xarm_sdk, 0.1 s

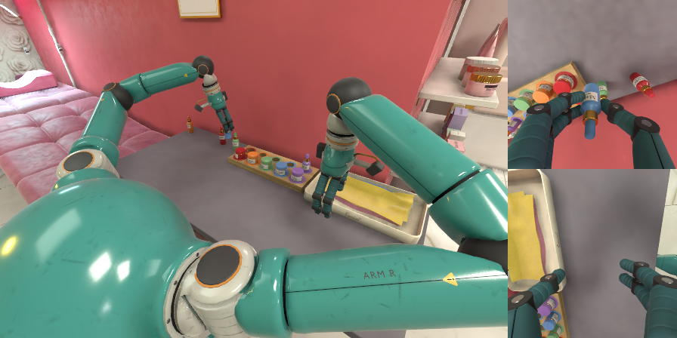R 426 -261 144, 9 -1 -100, -100 0 -9, 79, tips 0 -49 146, 12 47 146, -12 47 147. L 601 242 132, 23 -12 -96, 46 89 0, 19, tips 0 18 145, 12 -18 146, -12 -18 146. Base. Camera -10 -379 503, 65 52 -55, 61 -79 -2
right.set_servo_cartesian([425.9, -260.8, 143.5, -174.9, -0.5, -90.2])
right.set_gripper_position(531)
right.move_thumb(0.0, -48.7, 145.6)
right.move_index(11.5, 47.3, 146.4)
right.move_middle(-11.5, 47.1, 146.5)
left.set_servo_cartesian([601.2, 241.8, 131.6, -180.0, 15.2, 152.5])
left.set_gripper_position(131)
left.move_thumb(0.0, 18.5, 145.3)
left.move_index(11.5, -18.0, 146.1)
left.move_middle(-11.5, -18.2, 146.5)
base.move(0.0, 0.0, 0.0)

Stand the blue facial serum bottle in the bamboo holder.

right.set_servo_cartesian([425.9, -260.9, 143.4, -174.9, -0.4, -90.2])
right.move_thumb(0.0, -48.4, 145.6)
right.move_index(11.5, 47.6, 146.2)
right.move_middle(-11.5, 47.5, 146.5)
left.set_servo_cartesian([612.1, 203.0, 131.5, -180.0, 15.2, 152.0])
left.set_gripper_position(32)
left.move_thumb(0.0, 11.2, 143.0)
left.move_index(11.5, -12.1, 144.2)
left.move_middle(-11.5, -10.5, 143.8)
base.move(-0.1, -0.2, 0.0)
